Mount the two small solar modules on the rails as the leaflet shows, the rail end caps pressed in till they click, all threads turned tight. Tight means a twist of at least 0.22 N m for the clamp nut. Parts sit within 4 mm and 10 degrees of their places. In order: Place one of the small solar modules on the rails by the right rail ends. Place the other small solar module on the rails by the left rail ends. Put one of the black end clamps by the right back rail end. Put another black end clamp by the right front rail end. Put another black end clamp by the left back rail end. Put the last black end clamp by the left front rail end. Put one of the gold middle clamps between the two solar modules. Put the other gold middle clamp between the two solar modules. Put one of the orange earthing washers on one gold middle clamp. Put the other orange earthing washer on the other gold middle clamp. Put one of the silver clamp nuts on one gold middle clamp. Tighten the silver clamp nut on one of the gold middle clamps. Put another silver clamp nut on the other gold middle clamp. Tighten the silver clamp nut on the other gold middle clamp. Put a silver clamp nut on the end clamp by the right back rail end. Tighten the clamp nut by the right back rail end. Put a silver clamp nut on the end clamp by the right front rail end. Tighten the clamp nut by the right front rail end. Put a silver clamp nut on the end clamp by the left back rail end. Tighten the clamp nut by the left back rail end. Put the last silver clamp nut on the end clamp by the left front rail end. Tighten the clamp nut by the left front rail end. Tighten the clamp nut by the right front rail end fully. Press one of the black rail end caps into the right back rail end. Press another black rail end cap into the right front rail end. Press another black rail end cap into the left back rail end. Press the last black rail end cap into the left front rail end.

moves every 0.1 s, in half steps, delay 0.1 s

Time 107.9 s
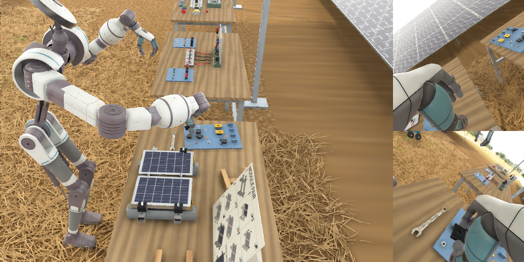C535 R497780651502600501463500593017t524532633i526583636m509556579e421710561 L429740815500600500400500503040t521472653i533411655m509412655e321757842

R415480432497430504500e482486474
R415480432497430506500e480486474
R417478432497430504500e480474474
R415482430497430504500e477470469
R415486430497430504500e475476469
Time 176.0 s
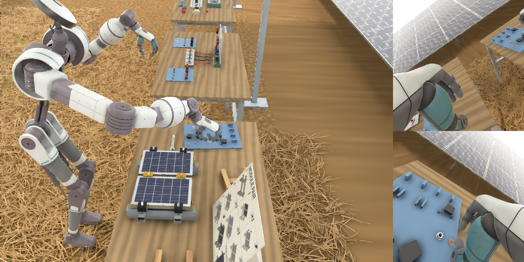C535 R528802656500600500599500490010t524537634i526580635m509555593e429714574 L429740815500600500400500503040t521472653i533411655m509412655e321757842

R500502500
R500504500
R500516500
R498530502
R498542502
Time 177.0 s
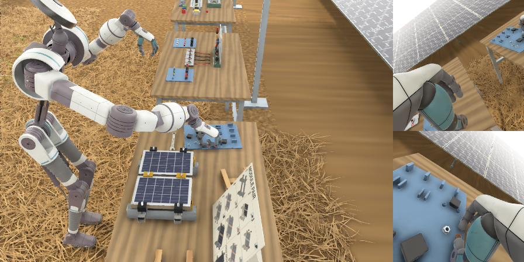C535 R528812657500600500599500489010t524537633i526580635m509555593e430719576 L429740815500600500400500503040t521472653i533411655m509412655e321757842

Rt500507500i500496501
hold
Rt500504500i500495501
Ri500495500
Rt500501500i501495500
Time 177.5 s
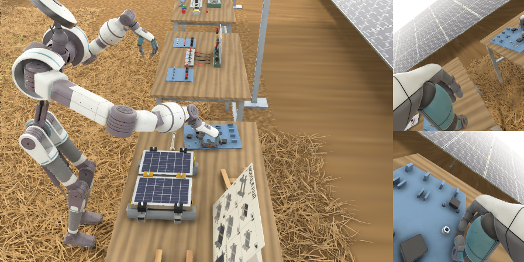C535 R528812657501600500599499489002t524544633i526578635m509555593e430719576 L429740815500600500400500503040t521472653i533411655m509412655e321757842

Rt500502500i501495500
Rt500503500i500495500
Rt500499499i500499500
Rt500501498i500498499m500500498
Rt501502498i501497499m500499496
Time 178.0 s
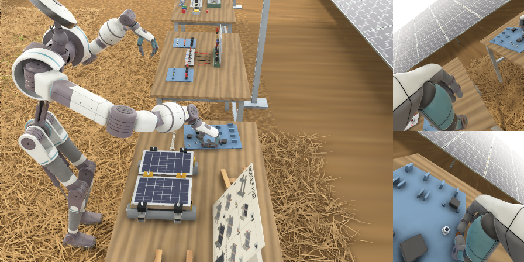C535 R528812657501600500599499489000t524544634i527574636m509555593e430719576 L429740815500600500400500503040t521472653i533411655m509412655e321757842

R498506502t501503499
Rm500500496
Ri500497499m500500496
Rm500500496
Rt500504498i500496499m500500496
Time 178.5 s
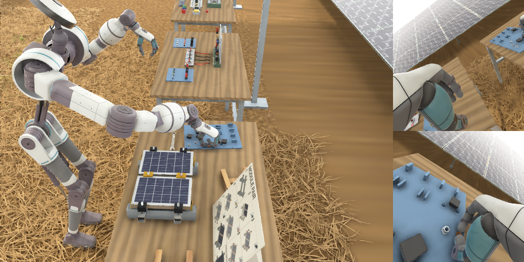C535 R528812657500600500599500489000t524544633i527574635m509554587e430719576 L429740815500600500400500503040t521472653i533411655m509412655e321757842

R498500502t501508496i501493497
R498494502t501512494i502488495m500501497
R498480502m500501497
R498464498t501510496i502491496m500500497
R492452488t501506497i501494497m500501497
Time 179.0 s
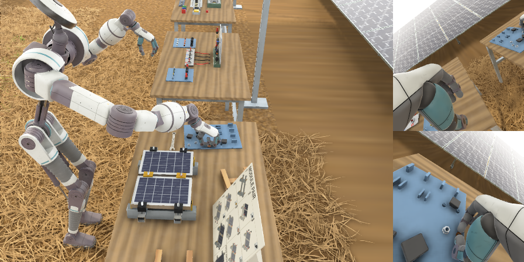C535 R528809657500600500599500489000t524544633i527573636m509555581e429717575 L430740815500600500400500503040t521472653i533411655m509412655e321757842

R482448478i501495497e486466467
R468440462t501505497e475458449
R457436445e461458432
R449434436t501506497i501493497e453460424
R445432431t501508496i502492496e447460423
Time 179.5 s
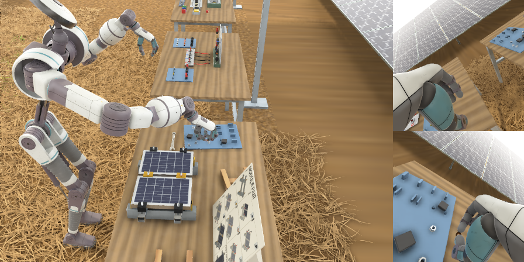C535 R521794648501600500599499489000t524544633i527573635m509556579e422708561 L430740815500600500400500503040t521472653i533411655m509412655e321757842

R445430431t501509496i502491496e442460427
R445432431t501511495i502490495e438464428
R443436431t501512494i501489494e435466431
R442446429e429472432
R439456424i502488494e423478433
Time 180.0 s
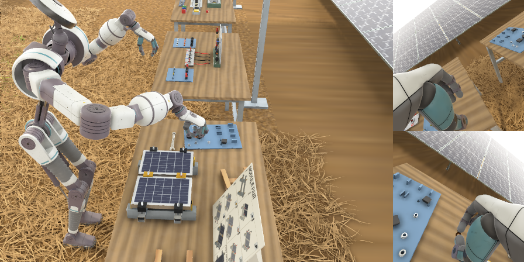C535 R506777630501600500599499489000t524544633i527573635m509556579e405699542 L429740815500600500400500503040t521472653i533411655m509412655e321758842

R435472419e416486434
R432492415e412496437
R432496413e405496440
R430500412e400498443
R430502412t501510495i502491495m500500499e399500449
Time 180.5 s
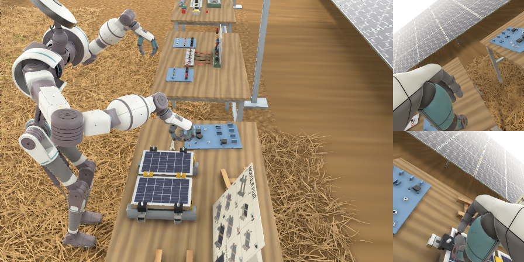C535 R491771611501600500599499489000t524544633i527573636m509556579e386697529 L429740815500600500400500503040t521472653i533411655m509412655e321757842

R430502412t501507496i502493496
R432500413
R430502414t501505497i501495497
R430500414
R432504415
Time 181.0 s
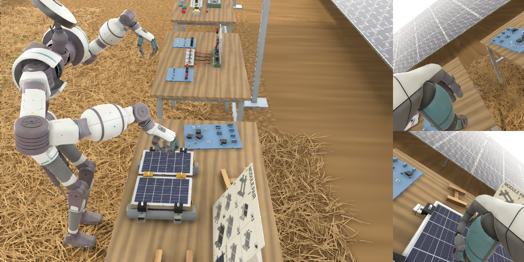C535 R471772586500600500599500489000t525544633i527573635m509556578e352698516 L429740815500600500400500503040t521472653i533411655m509412655e321758842

R434510417
R446524429
R459534448
R475536469
R488528486
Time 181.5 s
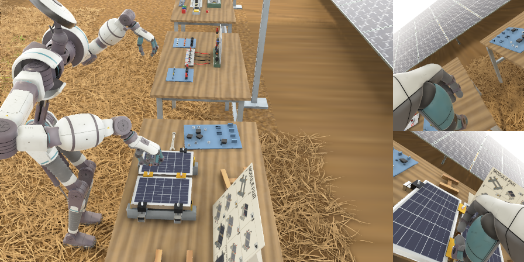C535 R456777568500600500599500489000t525544633i527573635m509556578e331699513 L429740815500600500400500503040t521472653i533411655m509412655e321757842

R499516496
hold
hold
hold
R500502500
R498502500
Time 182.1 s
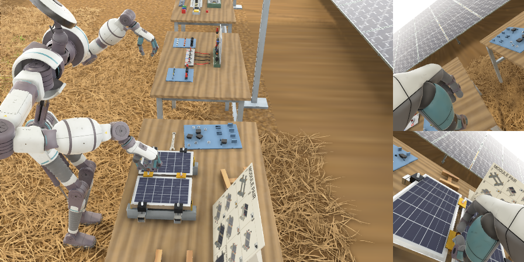C535 R456780567500600500599500489000t525544633i527573635m509556578e331699513 L429740815500600500400500503040t521472653i533411655m509412655e321757842

R498502500
R496502499
R496506499
R498508500
R500510500
